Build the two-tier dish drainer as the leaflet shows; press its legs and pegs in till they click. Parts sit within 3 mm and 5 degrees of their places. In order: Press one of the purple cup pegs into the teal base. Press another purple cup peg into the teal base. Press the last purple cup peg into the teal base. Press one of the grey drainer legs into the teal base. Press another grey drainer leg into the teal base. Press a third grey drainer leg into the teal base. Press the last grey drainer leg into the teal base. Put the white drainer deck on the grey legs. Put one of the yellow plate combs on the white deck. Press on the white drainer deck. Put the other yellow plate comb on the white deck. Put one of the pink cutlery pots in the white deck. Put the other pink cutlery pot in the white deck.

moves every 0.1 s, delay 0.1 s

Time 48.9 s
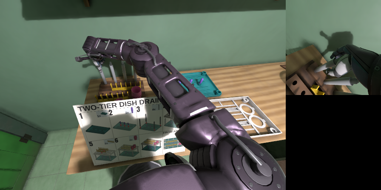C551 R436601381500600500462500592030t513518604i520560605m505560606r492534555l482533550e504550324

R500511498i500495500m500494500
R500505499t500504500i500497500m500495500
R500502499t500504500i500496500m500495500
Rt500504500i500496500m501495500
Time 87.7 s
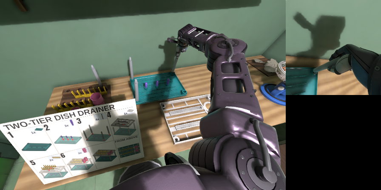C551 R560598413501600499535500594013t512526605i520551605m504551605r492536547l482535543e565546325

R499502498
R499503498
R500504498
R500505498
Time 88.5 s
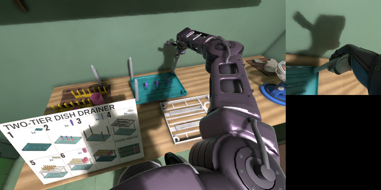C551 R560602413502600499534500594013t512526605i520551605m504551605r492536547l482535543e564548325

R499505499
R499506498
R499505498
R500505498
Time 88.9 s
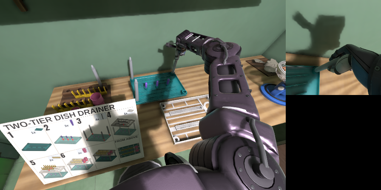C551 R560605413502600499534500594013t512526605i520551605m504551605r492536547l482535543e564549326

R500504499
R500505498
R500507498
R500508499
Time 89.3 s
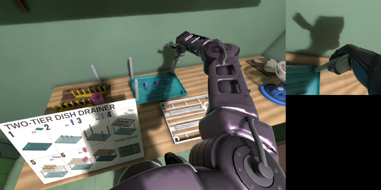C551 R560606414502600500534500594012t511526605i520551605m504551605r492536547l482535543e564550326

R500510499
R500511499
R500512499
R499501501500500500500
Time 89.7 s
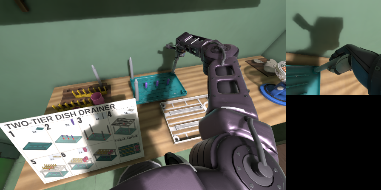C551 R560606414502600500535499594012t511526604i520551605m504551605r492536547l482535543e564550327

R500500500
hold
hold
hold
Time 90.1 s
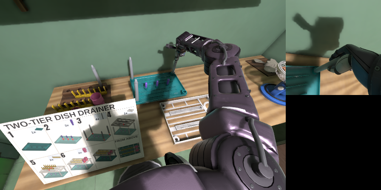C551 R560606414502600500535499594012t511526605i520550605m504551605r492536547l482535543e564550326

R499502499
hold
R499500498499500499500
R500498498
Rt503516495i499493498
R500498498
hold
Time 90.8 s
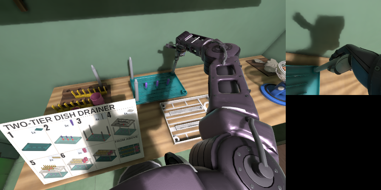C551 R560606413502600499534500594013t512526605i520551605m504551605r492536547l482535543e564550326

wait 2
R499498498
Rt501510497i499495499m500495498
Rt500502500i500499500m500499500
Rt500498500i500501500m500501500
Rt500497500i500504500m500504500
Rt500495500i500506500m500506500r500500501l500500501
Rt501496500l500499503
Rt501498500m501503500r500498505l501497503
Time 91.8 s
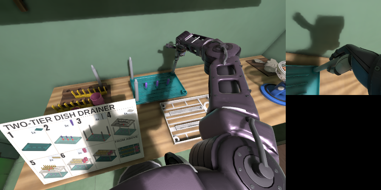C551 R560605413502600499535500594022t512521605i520556605m504556606r492536548l482535543e564549326

Rt501500500r500499503l500499503
R499498499t500497500i500504500m501504500l501498503
R499492498r500500502
R499483498l501499502
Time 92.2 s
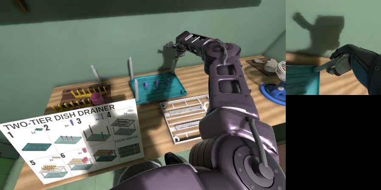C551 R560605413502600499535500594026t513520605i520558606m505559606r492535551l482533547e564549326

R500472498
R499464498r500500502l500500501
R497458498l500500501
R491457496500499500500i500501500
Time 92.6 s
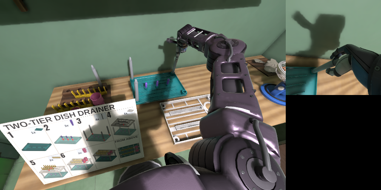C551 R560594413502600500534500594032t512517605i520561606m505562606r492534554l482532549e565544325

R477461492500498500500r500500501
R463466488500496500500l500501501
R451473485500493500500
R444479483500491501500
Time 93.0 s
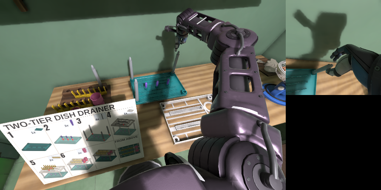C551 R550580411502600500531500595032t512517605i520562606m505562606r492534555l482533550e564537324

R441486482500490501500
R440490481500490501500
R440495480499489500500e484490503
R440498479499489500500
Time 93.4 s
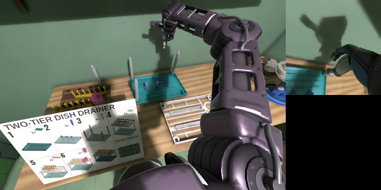C551 R530575405502600500520499598032t512517605i520562606m505562606r492534555l482533550e562534324

R440500479500489500500
R440501480500490501500
R440500481500490501500
R439498481499489501500
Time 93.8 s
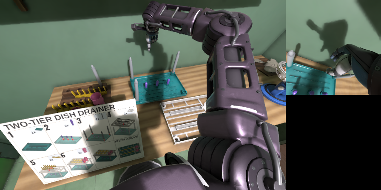C551 R507575397502600500506500600032t512517605i520562606m505562606r492534555l482533550e554531326

R439496481500489500500
R439496481500489500500
R439498482500489501500
R439499482500489501500
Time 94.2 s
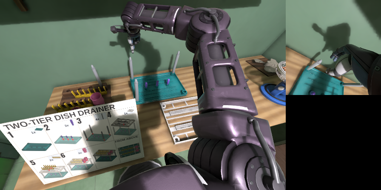C551 R484574391502600500491500600032t512517605i520562606m505562606r492534555l482533550e541529328

R439499482500489501500
R439501481500489500500
R439503481500489501500
R440505481501490501500
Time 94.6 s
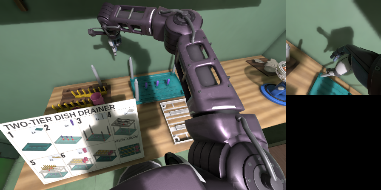C551 R461574384501600500477501597032t512517605i520562606m505562606r492534555l482533550e525530327

R443508482501492501500
R448512483501493500500
R457516486500495500500
R469518489
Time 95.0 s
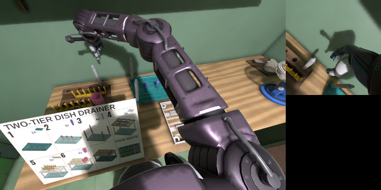C551 R436578377501600500464500593032t512517605i520562606m505562606r492534555l482533550e503536322

R482516494
R492513496501499501500
R498507498
hold
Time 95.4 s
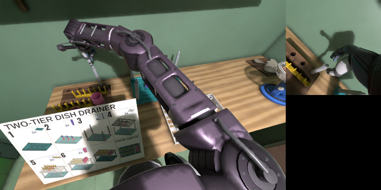C551 R430584375500600500463500593032t512517605i520562606m505562606r492534555l482533550e499539320

hold
hold
R499503499
R500509499
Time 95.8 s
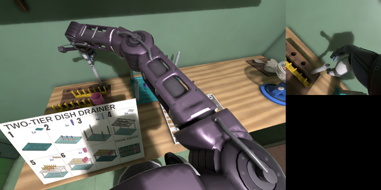C551 R430585375500600500463500593032t512517605i520562606m505562606r492534555l482533550e499540321

R500517498
R501522498
R500527498
R500529499
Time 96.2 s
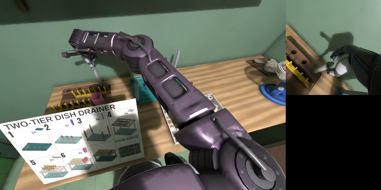C551 R430593375500600500463500593032t512517605i520562606m505562606r492534555l482533550e499544321

R500528499
R500524499t500507500i500494500m500494500
R500517498
R500510498t500507500i500494500m500494500
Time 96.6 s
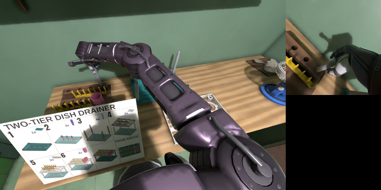C551 R430603375500600500463500593023t512522605i520558606m505557606r492534555l482533550e499549321

R500505498t500506500i500494500m500494500
Rt500506500i500494500m500494500
R499500499t500504499i500494499m500493499
R499500499i499498500m500497499
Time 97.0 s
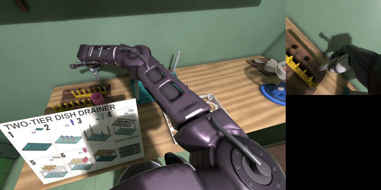C551 R430604375500600500463500593015t512525605i521552606m506552606r492534555l482533550e499550322

Rt501510497i499497499m500496498l500500499
Rt502516495i499495498m499494497r499500498l500500498
Rt502519494i499492497m499492496
Rr500500498l501500498
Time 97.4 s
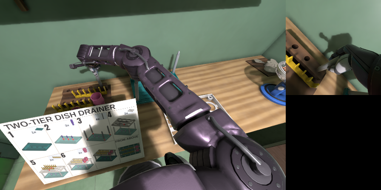C551 R430604375500600500463500593012t513527605i521552605m505552606r491534553l482533548e498550321

Rt501517494r500500498l501500498
R500496499r500500498
R500491499r500500498l500500498
R500481499
R500471498t502516495r500500498l500500498
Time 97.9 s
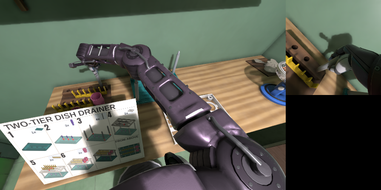C551 R430603375500600500463500593012t512527604i521552605m505552606r492534551l482533546e499549321

R505464497
R513463497e516471505
R527466497500501499500r500501498l500501498e532470509
R542471496e547472513
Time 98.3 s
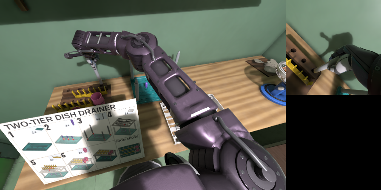C551 R435588374500600501463500593012t512527605i521552605m505552606r492534549l482533544e505538323

R554477494e560476514
R560482494499502500500e564480510
R562487493r500501499l500501499e564483505
R562491493499502500500
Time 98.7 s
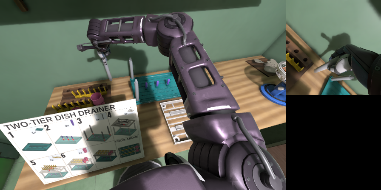C551 R456581373500600500465500594012t512527605i521552605m505552606r492535548l482534543e529530328

R562495493500502499500
R561498493500502499500
R562501493499502499500
R562502493499502500500
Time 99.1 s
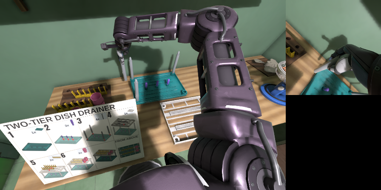C551 R477580371500600501467499594012t512527605i521552605m505552606r492536547l482535542e546528327

R563501494499502500500
R562499495500502500500
R562497495500502499500
R562497495500502499500
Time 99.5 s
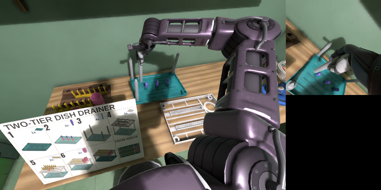C551 R501580369499600500469499595012t512527605i521552605m505552606r492536547l482535542e569532321

R561498495499502499500e547515470
R561501495499502500500e544519468
R561504494500502500500e541523466
R560508495500502499500
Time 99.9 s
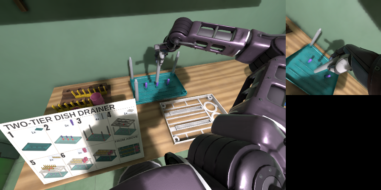C551 R526580367499600500472500596012t512527605i521552605m505552606r492536547l482535542e587538310

R560513495500502499500
R558516495500502499500
R557520495500502500500
R554521495500502500500
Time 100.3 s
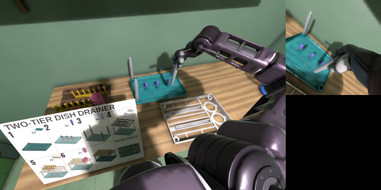C551 R552586366500600500474500597012t512527605i521552605m505552606r492536547l482535542e602551293

R549522495
R539519496500501499500e509519478
R528516497
R518512499
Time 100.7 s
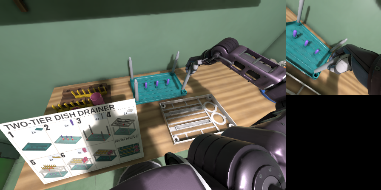C551 R568594364500600500476500597012t512527605i521552605m505552606r492536547l482535542e606559284

R510509499
R503505499
R499503499
R498501500
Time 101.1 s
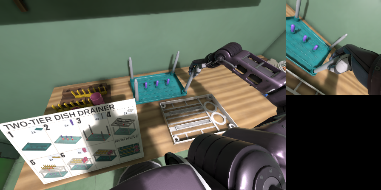C551 R571597364500600500476500597012t512527605i521552605m505552606r492536547l482535542e607560282

R499501500
hold
hold
Rt501516495i498491497
hold
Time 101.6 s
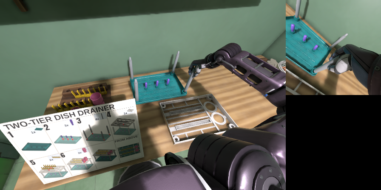C551 R571597364500600500476500597012t512527605i521552605m505552606r492536547l482535542e607560282

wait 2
R498499500
hold
R498500500
hold
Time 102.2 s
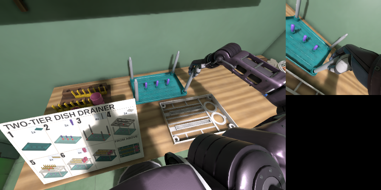C551 R571597364500600500476500597013t512527605i520552605m505552606r492536547l482535542e607559282

hold
R499499500
hold
R499501500500500501500
R500504499500500502500
R500506499
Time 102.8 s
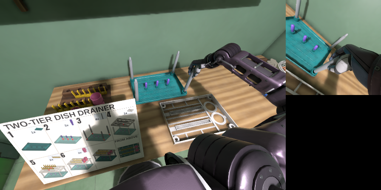C551 R571598364499600500476500597013t512527605i520552605m505552606r492536547l482535542e607559282

R500506499
R499506499
R499506499
R499506499
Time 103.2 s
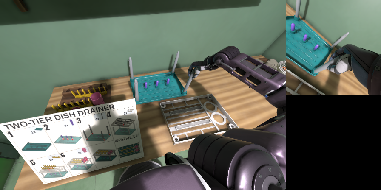C551 R571600364498600500476500597013t512527605i520552605m505552606r492536547l482535542e607560282

R499506500
R499506500
R499505500
R499505499
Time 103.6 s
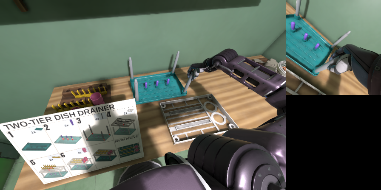C551 R571603364498600500476500597013t512527605i520552605m505552606r492536547l482535542e607560282

R499506499
R499506499
R499506500
R499505500
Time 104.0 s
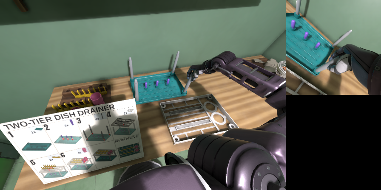C551 R571605364498600500476499597012t512527605i520552605m505552605r492536547l482535542e607560281

R499506499
R499507499
R499509500
R500510500m500493498
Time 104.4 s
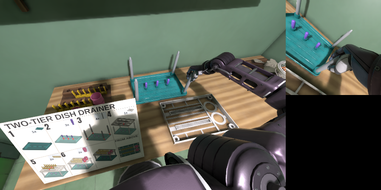C551 R571606365498600501476498597012t512527605i520551605m505552605r492536547l482535542e608560282

R500511500
R500512500
R499501501499500500500i499493498m500492497
R500500501
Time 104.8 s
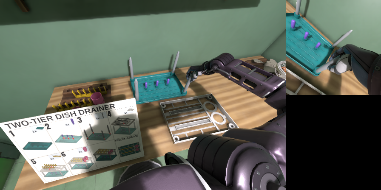C551 R571606365498600501476498597012t512527605i520551605m505552605r492536547l482535542e608560283

hold
hold
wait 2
R499499499499500499500
R499498499
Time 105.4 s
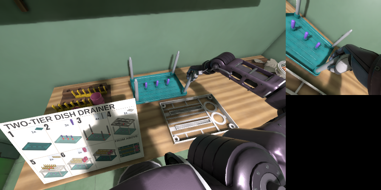C551 R571606365498600501476499597012t512526605i521551605m505551605r492536547l482535542e607560282

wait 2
R499498499t501513496i498494498m500494498
Rt500504499i499498499m500498499
Rt500499500i500501500m500501500
Rt500497500i501503500m500503500
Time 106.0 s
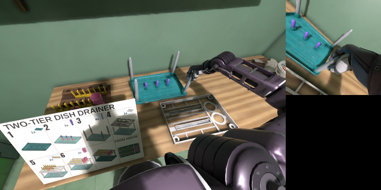C551 R571605364499600500476500597015t512525605i521553605m505553606r492536547l482535542e607559281

Rt500495500i500505500m500505500
Rt500495499i500506499m500506499r500500503l501498502
Rt500497500i499503500m500503500r500499503l500498505
Rm500501500r500498506l500499503
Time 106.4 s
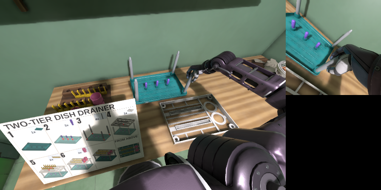C551 R571605364499600500476500597025t512521605i521558605m505558605r492535548l482534543e607559282

R499499500t501496500i499504500m500503500r500500503l500500505
R499494500t501497500r500500503
R498487500i500503500
R498477500r500499503
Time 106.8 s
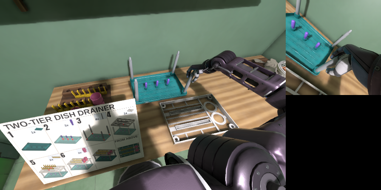C551 R571603364499600500476500597031t513517605i520562605m505561605r492534553l482533549e607559282

R498469499r500500502
R497464497r500500501
R494463493500498500500t500495500i500505500m500506500l500499501
R487466485500496500500t500483500i500517500m500517500
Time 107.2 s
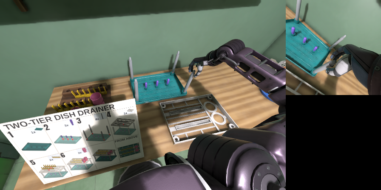C551 R570590363499600500475500597034t513516605i520563605m505563605r492534555l482533550e607558282

R480471475500495500500t500479500i500520500m500521500
R475484467500494499500i500515500
R474497463500494499500t500492499e505499485
R477510467499494500500e507497481
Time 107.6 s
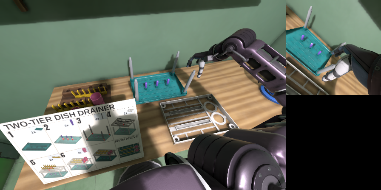C551 R563583354499600501469499595074t513496605i520583606m505582606r492534555l482532550e608559280

R483518474499495500500
R490519485
R495516492
R497508497
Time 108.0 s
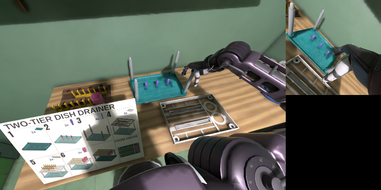C551 R558589345500600500464500593076t513495604i520583606m505583605r492534555l482532550e610558274

hold
hold
R499500500
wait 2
B499500499
B495501489
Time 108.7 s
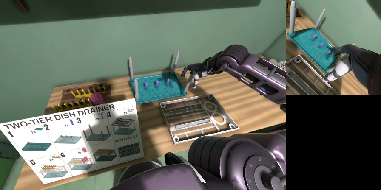C551 R557590345499600500464500593076t513495604i520583606m505583605r492534555l482532550e610558273

B487503472
B479506454
B473508442
B471509439
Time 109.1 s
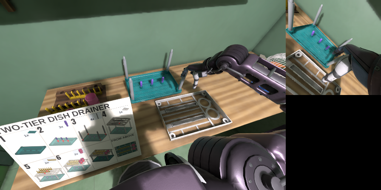C551 R558590344500600499464500593076t513495604i520583606m505583605r492534555l482532550e610558272

B473508443
B479506456
B488503475
hold
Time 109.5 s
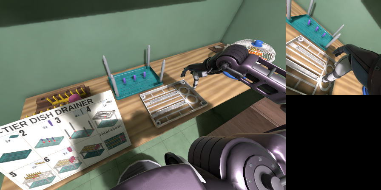C551 R557590345499600500464499593076t513495604i520583606m505583605r492534555l482532550e610559275

hold
hold
hold
hold
